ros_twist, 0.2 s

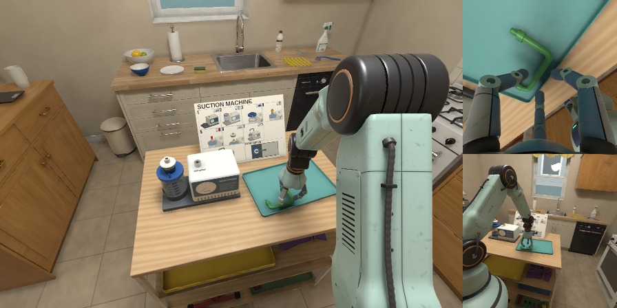R 410 -187 61, 0 0 -100, -100 2 0, 44, tips 0 -30 146, 26 15 147, -26 15 146. Base. Camera 48 180 704, 69 -27 -67, -36 -93 0

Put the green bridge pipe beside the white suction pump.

twist: {linear: {x: -0.009, y: -0.003, z: -0.056}, angular: {x: 0.00, y: 0.00, z: 0.00}}
gripper: {position: 0.044}
thumb: {thumb_x: 0.000, thumb_y: 0.000, thumb_z: 0.000}
index: {index_x: 0.000, index_y: 0.000, index_z: 0.000}
middle: {middle_x: 0.000, middle_y: 0.000, middle_z: 0.000}
cmd_vel: {linear: {x: 0.000, y: 0.000}, angular: {z: 0.00}}
